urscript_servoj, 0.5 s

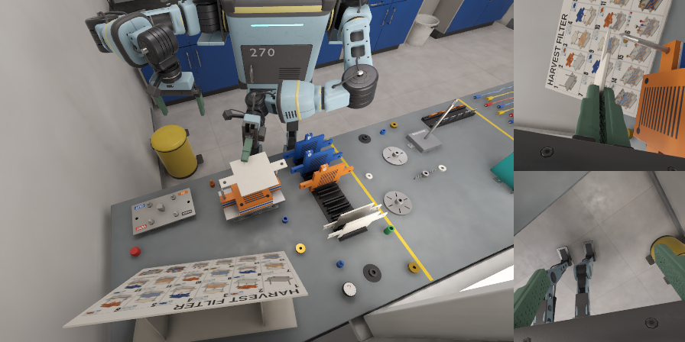R joints 117 61 -82 118 99 -100 58, 419 -290 240, 0 0 -100, 0 -100 0, 110. L joints 100 3 -104 98 -5 -88 17, 568 -86 190, 98 -13 -15, -16 -6 -98, 3. Torso joints 450. Base. Camera 985 -10 726, -57 -6 -82, -5 100 -4
servoj([2.0416, 1.0704, -1.4306, 2.0640, 1.7221, -1.7448, 1.0084]) # right
rq_move(0) # right
servoj([1.7523, 0.0549, -1.8163, 1.7107, -0.0797, -1.5367, 0.3054]) # left
rq_move(248) # left
set_torso([0.450])
set_base([0.000, 0.000, 0.0000])

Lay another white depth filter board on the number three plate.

servoj([2.0431, 1.0714, -1.4292, 2.0644, 1.7234, -1.7454, 1.0080]) # right
servoj([1.7385, 0.0016, -1.8461, 1.6521, -0.1238, -1.5491, 0.3132]) # left
rq_move(254) # left
set_base([0.000, 0.000, 0.0001])
